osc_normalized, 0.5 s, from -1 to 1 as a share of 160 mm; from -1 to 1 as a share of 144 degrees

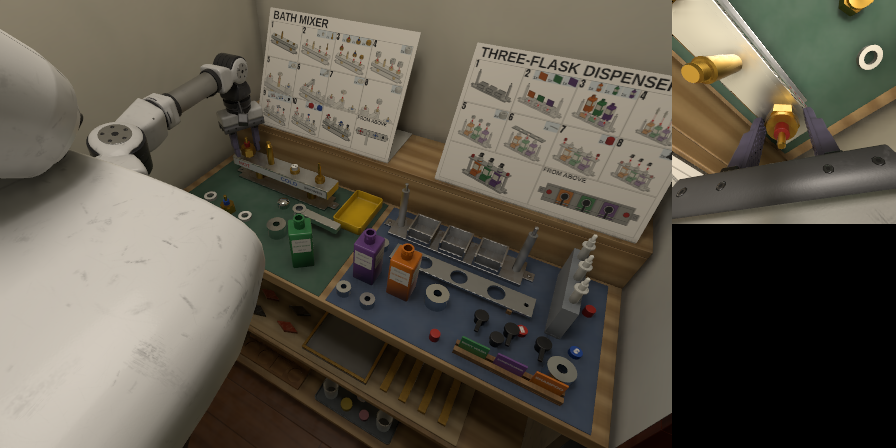R 829 288 91, 1 0 -100, -83 56 -1, 48. Camera 97 -315 676, 66 30 -69, 40 -91 -1

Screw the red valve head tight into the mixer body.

[-0.002, 0.001, 0.000, -0.001, 0.000, 0.426, 0.13]
